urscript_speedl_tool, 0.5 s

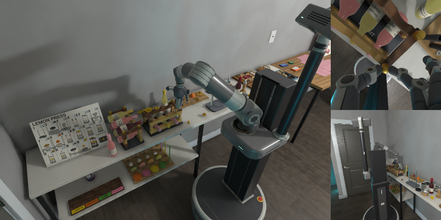R 94 935 1238, 2 100 3, 34 -3 94, 13, tips 0 -20 175, 30 95 177, 0 16 177, -30 95 176. Base. Camera 1906, -1 62 79, 100 1 0

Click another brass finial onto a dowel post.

speedl(in_tool([-0.001, -0.001, 0.030, 0.00, 0.00, 0.00]), a=5)
rq_move(255)
set_thumb([0.000, 0.000, 0.000])
set_index([0.000, 0.000, 0.000])
set_middle([0.000, 0.000, 0.000])
set_ring([0.000, 0.000, 0.000])
set_base([0.000, 0.000, 0.000])
